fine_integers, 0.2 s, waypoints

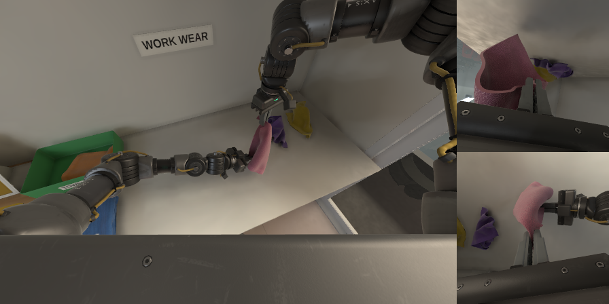R 530 -130 347, 0 0 -100, -62 79 0, 5. L 514 -106 123, 44 -76 -47, 86 50 0, 3. Base. Head 0 56. Camera 121 0 747, 56 0 -83, 0 -100 0
53029,-12998,34659,10233,-29693,-57,485,51412,-10618,12296,10568,18369,-6379,293,0,0,0,-12,9766

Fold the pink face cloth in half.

52950,-12902,34642,10362,-29646,-58,398,51443,-10127,12399,10756,18495,-6337,42,0,0,1,-4,9763
